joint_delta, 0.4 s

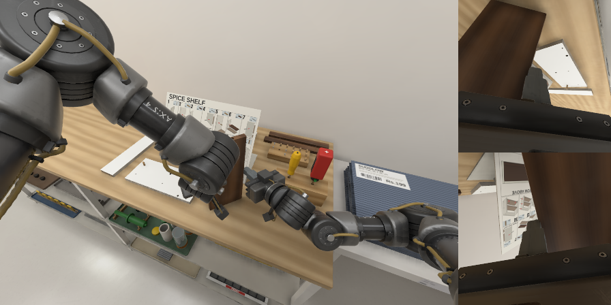R joints 48 40 -89 126 40 -53 39, 555 -111 155, 88 40 -25, -41 91 2, 0. L joints 117 -10 -123 117 -68 -20 -129, 508 30 161, 59 5 -81, -23 97 -11, 0. Torso joints 782. Base. Head -6 42. Camera 131 -9 625, 74 -8 -67, -10 -99 0

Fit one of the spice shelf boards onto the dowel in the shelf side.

R507503494497476508524501 L496505501499510491490501 T499 B500500500
